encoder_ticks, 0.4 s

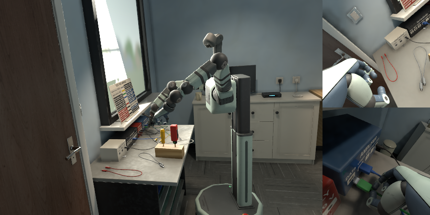R joints 96 14 24 63 55 -2 87, 599 -368 37, 48 -2 -88, -34 -92 -17, 0, tips 14 30 91, 16 43 92, 6 37 56, -8 35 50. L joints 169 34 -23 108 -7 -25 -39, 477 382 306, -3 -17 -99, -99 16 0, 13, tips 14 -21 91, 14 -58 92, 6 -37 62, -8 -34 56. Torso joints 735. Base. Camera 470 1653 739, 0 -97 -25, -100 2 -8
3141,2205,2326,2760,2676,2023,3038,0,14,30,91,16,43,92,6,37,56,-8,35,50,3973,2435,1788,3273,1968,1759,1605,13,14,-21,91,14,-58,92,6,-37,62,-8,-34,56,735,0,0,2048

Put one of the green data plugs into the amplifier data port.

3139,2207,2325,2751,2668,2019,3029,0,15,35,89,17,39,90,6,37,55,-9,35,49,3973,2435,1788,3273,1968,1760,1605,14,14,-21,91,14,-58,92,6,-36,62,-9,-34,56,735,0,0,2048
